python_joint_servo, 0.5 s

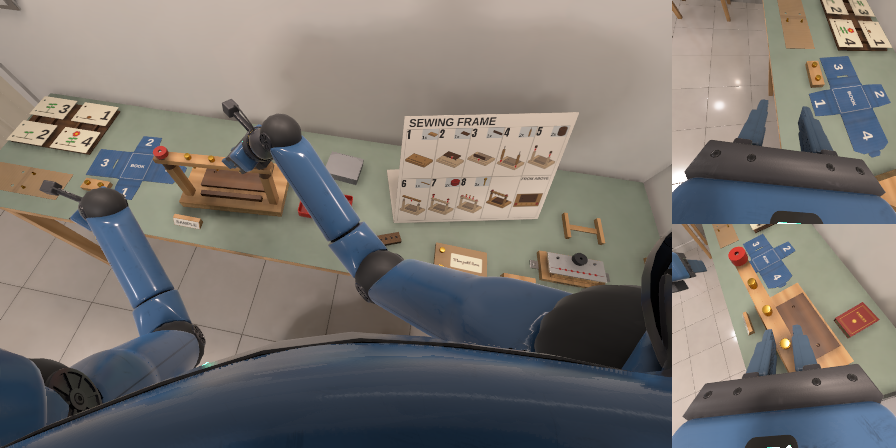R joints -31 28 88 19 -74 157, 603 179 217, 40 60 -69, 83 -56 0, 26. L joints 27 12 94 -25 -63 -148, 553 554 127, 41 64 -65, 84 -54 0, 44. Torso joints 702. Base. Camera 93 -7 808, 45 -5 -89, -12 -99 0
right.servo_j([-0.543, 0.491, 1.538, 0.324, -1.284, 2.736])
right.gripper.move(0.026)
left.servo_j([0.476, 0.214, 1.639, -0.440, -1.102, -2.575])
left.gripper.move(0.044)
torso.move(0.702)
base.move(0.000, 0.000, 0.000)

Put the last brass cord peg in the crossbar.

right.servo_j([-0.523, 0.446, 1.698, 0.329, -1.397, 2.757])
left.servo_j([0.475, 0.213, 1.642, -0.440, -1.103, -2.576])
